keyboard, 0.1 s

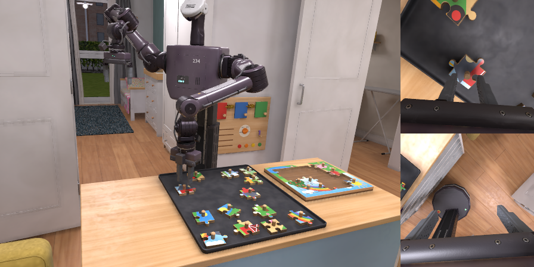R -360 163 1337, 0 100 0, -93 0 36, 110. L -35 490 1040, 0 100 0, 85 0 -52, 36. Base. Camera 547, 1 28 96, 100 -5 0

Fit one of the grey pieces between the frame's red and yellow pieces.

L> a1 f9 s1
